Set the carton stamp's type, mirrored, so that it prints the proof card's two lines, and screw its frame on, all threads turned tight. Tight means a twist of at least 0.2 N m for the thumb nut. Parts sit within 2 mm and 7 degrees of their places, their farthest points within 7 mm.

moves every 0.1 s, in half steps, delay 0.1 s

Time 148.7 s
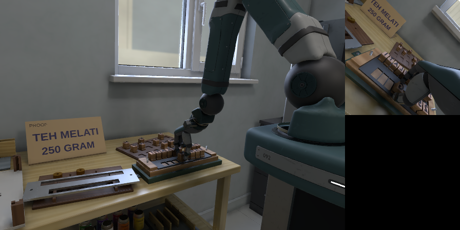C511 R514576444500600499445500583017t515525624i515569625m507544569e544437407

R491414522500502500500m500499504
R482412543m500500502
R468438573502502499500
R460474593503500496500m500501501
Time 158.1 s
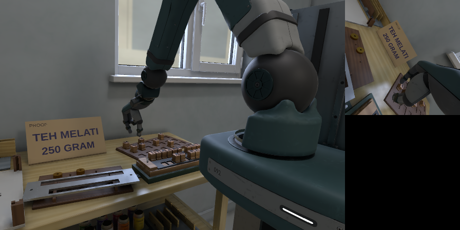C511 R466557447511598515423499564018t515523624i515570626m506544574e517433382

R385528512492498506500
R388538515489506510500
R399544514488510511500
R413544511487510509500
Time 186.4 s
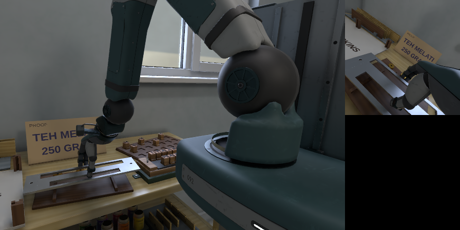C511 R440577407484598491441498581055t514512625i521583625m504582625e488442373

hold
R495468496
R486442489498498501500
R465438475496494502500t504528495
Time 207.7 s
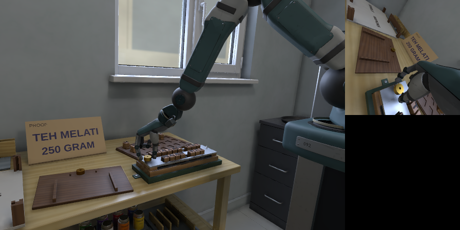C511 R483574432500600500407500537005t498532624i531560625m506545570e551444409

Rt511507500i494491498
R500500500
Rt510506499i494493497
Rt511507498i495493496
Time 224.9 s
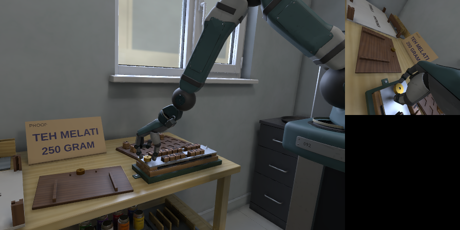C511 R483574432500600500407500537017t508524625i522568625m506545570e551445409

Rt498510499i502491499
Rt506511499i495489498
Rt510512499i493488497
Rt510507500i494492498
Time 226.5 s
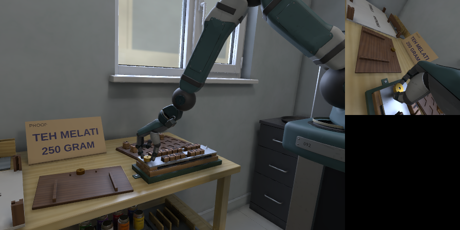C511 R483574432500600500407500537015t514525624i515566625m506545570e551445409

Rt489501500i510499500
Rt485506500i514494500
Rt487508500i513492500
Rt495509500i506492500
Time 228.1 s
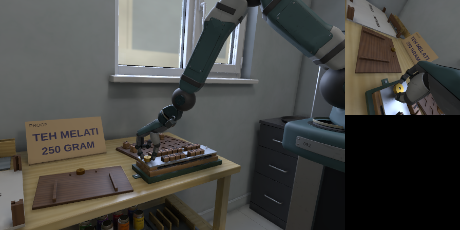C511 R483574432500600500407500537011t512528625i518563625m506545570e551445409

Rt502498500i498503500
Rt501496500i500505500
Rt499497500i503503500
Rt492499500i508501500
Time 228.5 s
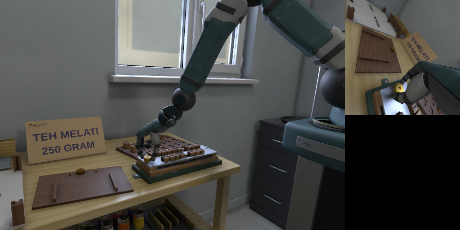C511 R483574432500600500407500537016t514525625i515567625m506545570e551445409

Rt487504500i513496500
Rt485508499i513493499
Rt491509499i508492499
Rt500510500i501491499
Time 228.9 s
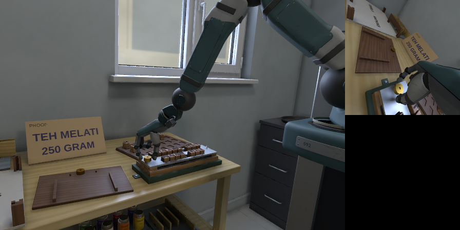C511 R483574432500600500407500537010t500529624i530563625m506545570e551445409

Rt507511500i495489498
Rt510511499i493489497
Rt510507500i494492498
Rt510506499i495493497
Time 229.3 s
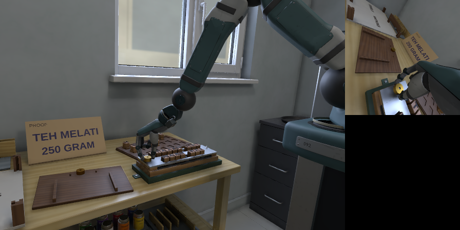C511 R483574432500600500407500537002t501534625i529558625m506545570e551445409

Rt511506499i495493497
Rt511507498i494493496
Rt512508497i493493496
Rt513509497i494492496
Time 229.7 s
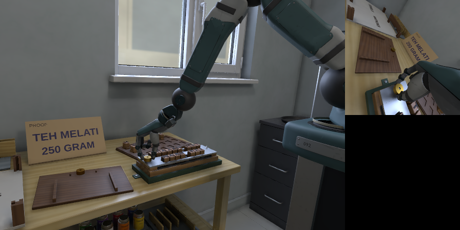C511 R483574432500600500407500537006t503531625i525560625m506545570e551445409

Rt512510497i494491497
Rt511512497
hold
Rt503499500i499502500
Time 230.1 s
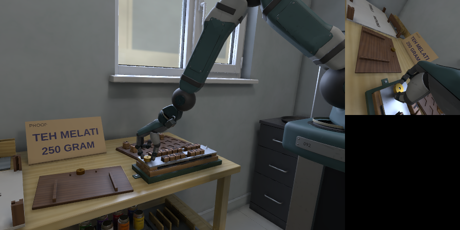C511 R483574432500600500407500537011t512528625i517564625m506545570e551445409

R500500500t501496500i499505500
Rt500496500i500505500
Rt495498500i505502500
Rt488502500i511498500
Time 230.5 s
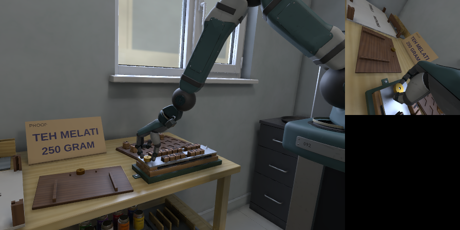C511 R483574432500600500407500537016t514525625i515568625m506545570e551445409

Rt485506500i514494500
Rt489508499i511492499
Rt497509499i504491499
Rt505511499i497490498
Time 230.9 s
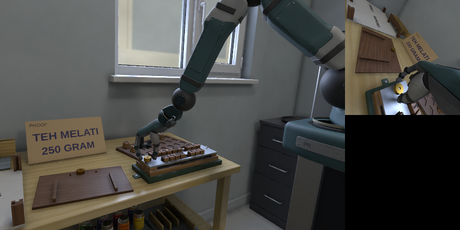C511 R483574432500600500407500537010t499529625i530563625m506545570e551445409

Rt509512499i493488497
Rt510507500i494492498
Rt510507500
Rt510507499i495493497
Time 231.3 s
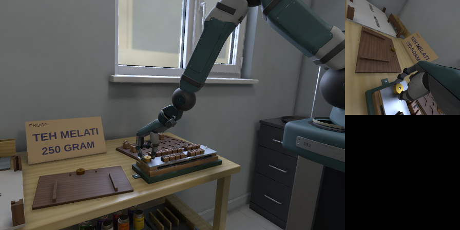C511 R483574432500600500407500537002t501534624i528558625m506545570e551445409

Rt511507498i495493496
Rt512508497i494493496
Rt512509497i493492496
Rt512510497i494491497
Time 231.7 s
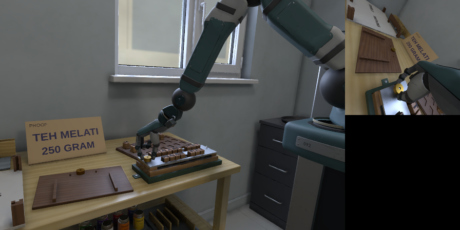C511 R483575432500600500407500537007t505531624i525561625m506545570e551445409

Rt511511497i495490497
Rt510512497
Rt505500500i497501500
Rt502497500i498504500
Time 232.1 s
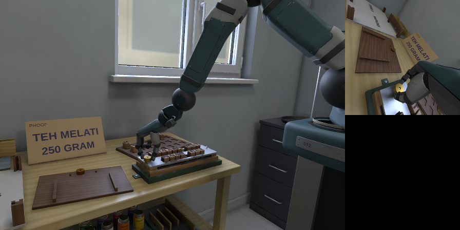C511 R483575432500600500407500537012t514528625i516564625m506545570e551445409

Rt500496500i499505500
Rt497497500i503503500
Rt491500500i509500500
Rt486505500i514495500
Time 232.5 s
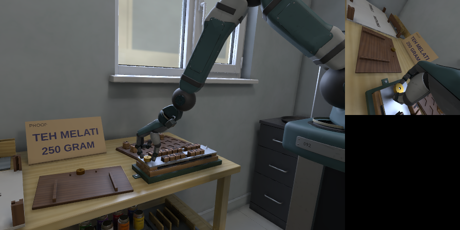C511 R483575432500600500407500537018t512524625i517569625m506545570e551445409

Rt486508499i513492499
Rt493509499i507492499
Rt502510499i499491498
Rt508511500i494489498
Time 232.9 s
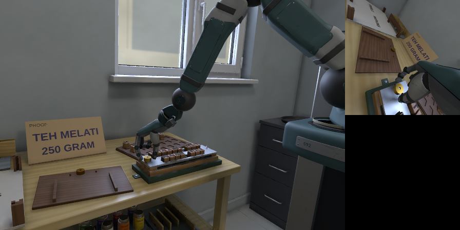C511 R483574432500600500407500537007t498530624i531561625m506545570e551445409

Rt509511499i493489497
Rt510507500i495492498
Rt510506499i495493497
Rt511506499i495493497
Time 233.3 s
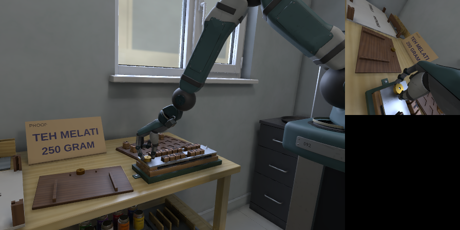C511 R483574432500600500407500537002t501534624i528558625m506545570e551445409

Rt512507498i494493496
Rt512508498i494493497
Rt513509497i494492496
Rt512510497i495491497
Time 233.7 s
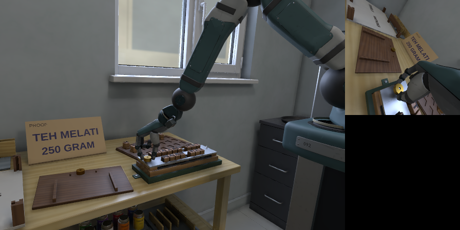C511 R483574432500600500407500537009t506530625i522562625m506545570e551445409

Rt511512497i496490497
hold
Rt503498500i497502500
Rt502495500i499505500
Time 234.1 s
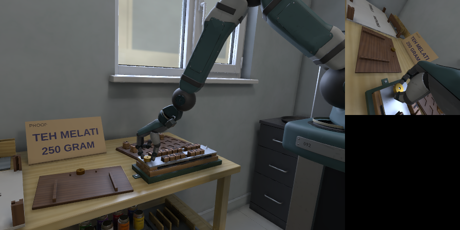C511 R483574432500600500407500537012t513528625i516564625m506545570e551445409

Rt499496500i501504500
Rt494499500i507502500
Rt488503500i512497500
Rt486507500i514493500
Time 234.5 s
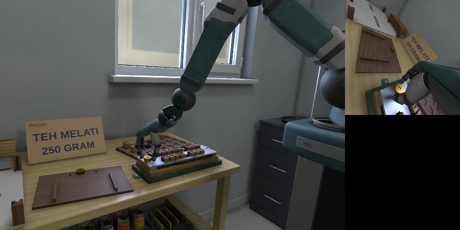C511 R483575432500600500407500537017t510524625i520568625m506545570e551445409

Rt490508499i510492499
Rt498510499i502491498
Rt506511499i496490498
Rt509512499i493488497
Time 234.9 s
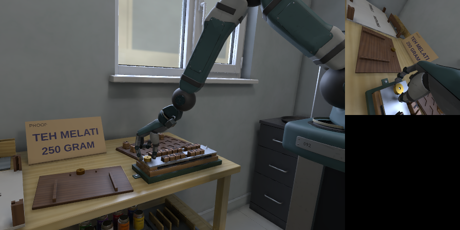C511 R483575432500600500407500537005t499532624i531560625m506545570e551445409

Rt510507500i494492498
hold
Rt511507499i495493497
Rt511507498i494493496
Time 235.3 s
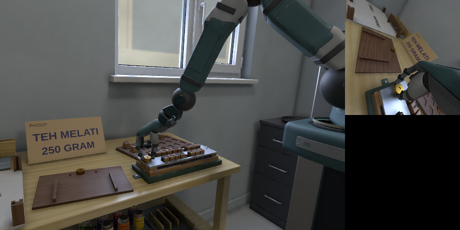C511 R483574432500600500407500537003t502533625i527558625m506545570e551445409

Rt512508497i494493496
Rt512509497i493492496
Rt512510497i494491497
Rt511511497i495490497
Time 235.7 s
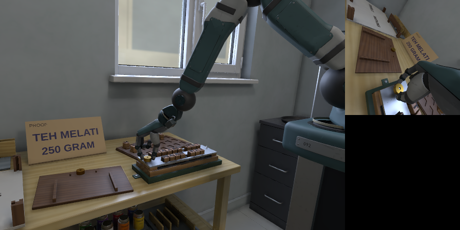C511 R483575432500600500407500537009t507529624i522562625m506545570e551445409

Rt509512497i497490497
Rt504499500i498501500
Rt502496500i499504500
Ri500505500
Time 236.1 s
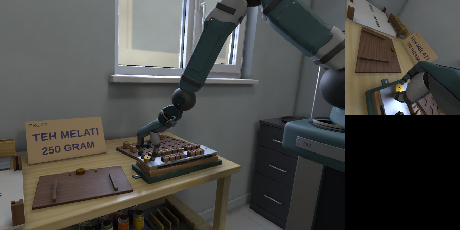C511 R483575432500600500407500537012t514527625i515564625m506545570e551445409

Rt496498500i505503500
Rt489501500i510499500
Rt485505500i514494500
Rt486508499i512492499
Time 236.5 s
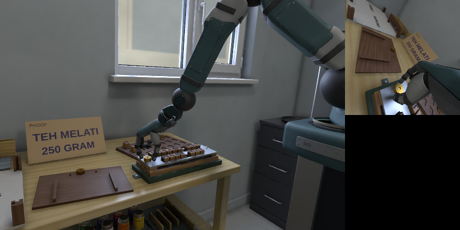C511 R483575432500600500407500537017t510524625i520568625m506545570e551445409

Rt494509499i505492499
Rt503511499i498491498
Rt509512499i493489497
Rt511507500
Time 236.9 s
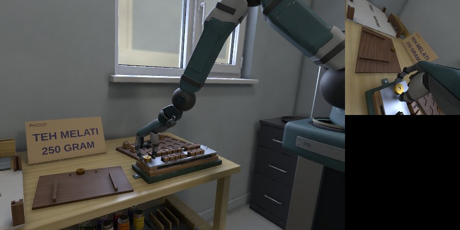C511 R483575432500600500407500537002t500534624i529558624m506545570e551445409

Ri495493498
Rt511506500
Rt511507499i495493497
R500502500t511507498i494493497
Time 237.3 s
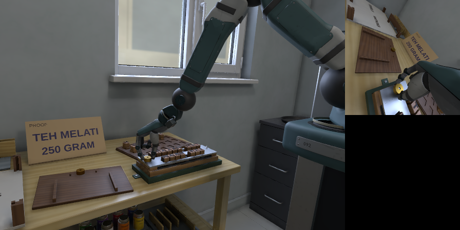C511 R483574432500600500407500537004t502533625i527559625m506545570e551445409

Rt512508497i494492496
Rt512509497i494492497
Rt512511497i495491497
Ri496490497
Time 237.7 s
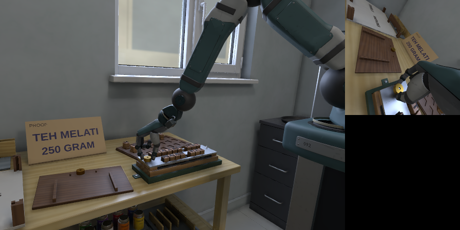C511 R483575432500600500407500537009t508529624i521562625m506545570e551445409

Rt505500500i496501500
Rt503497500i498504500
Rt502496500i499505500
Rt499497499i503504499
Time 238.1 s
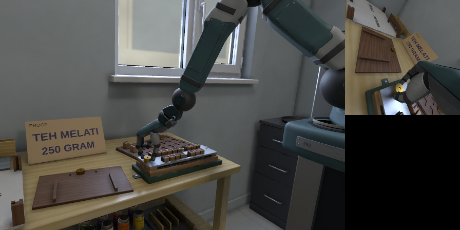C511 R483575432500600500407500537014t514526625i515566625m506545570e551445409

Rt492499500i508501500
Rt486504500i513496500
Rt485507500i513493500
Rt491509499i508492499
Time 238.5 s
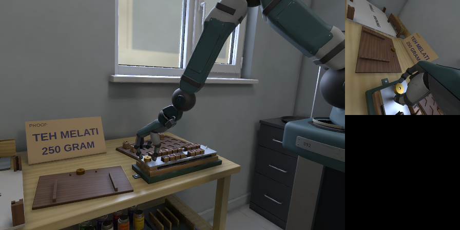C511 R483575432500600500407500537015t504525625i526566625m506545570e551445409

Rt500510500i500491499
Rt508512499i495489498
Rt510511499i494488497
Rt510507500i495492498
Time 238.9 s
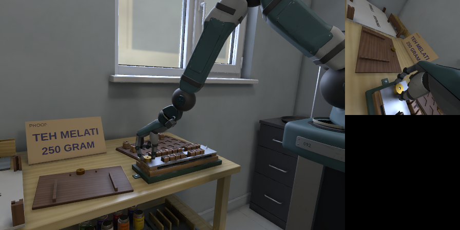C511 R483575432500600500407500537001t500535625i529558625m506545570e551445409

Rt511506499i495493497
Rt511506499i494493497
Rt512507498i494493496
Rt512508497i494493496
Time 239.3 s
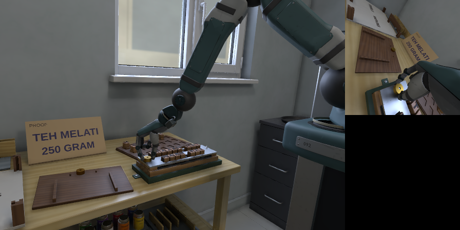C511 R483575432500600500407500537004t503532625i527559625m506545570e551445409

Rt512509497i494492496
Rt512510497i495491497
Ri495490497
Rt509512497
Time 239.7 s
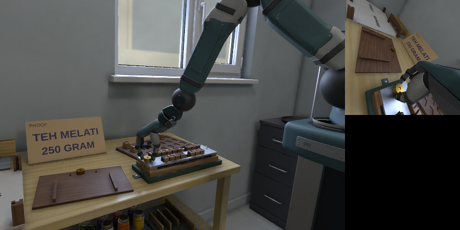C511 R483575432500600500407500537010t509528624i520563625m506545570e551445409

Rt503498500i497502500
Rt502496500i500505500
Rt500496500i501505500
Rt495498500i506503500
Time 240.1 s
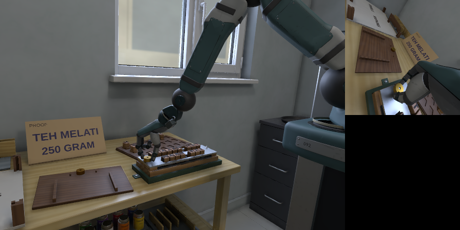C511 R483575432500600500407500537014t514526625i515566625m506545570e551445409

Rt488502500i511498500
Rt485506500i514494500
Rt489508500i511492500
Rt497509499i504492499
